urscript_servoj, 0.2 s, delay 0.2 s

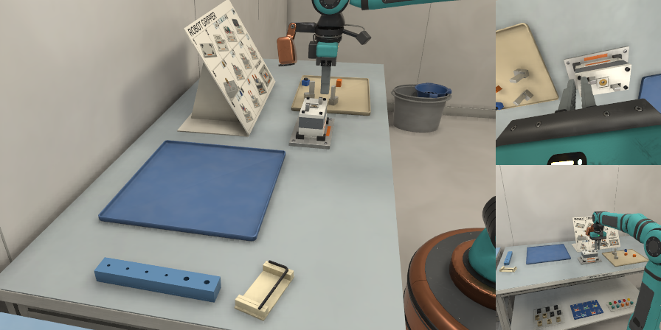R joints -13 -7 104 0 83 -1, 571 121 106, 0 0 -100, -25 97 0, 11. Camera 254 1189 495, 39 -78 -48, -90 -44 -2
servoj([-0.2347, -0.1215, 1.8184, -0.0032, 1.4436, -0.0197])
rq_move(229)

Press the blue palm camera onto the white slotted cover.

servoj([-0.0904, -0.0776, 1.7374, -0.0026, 1.4806, -0.4597])
rq_move(167)
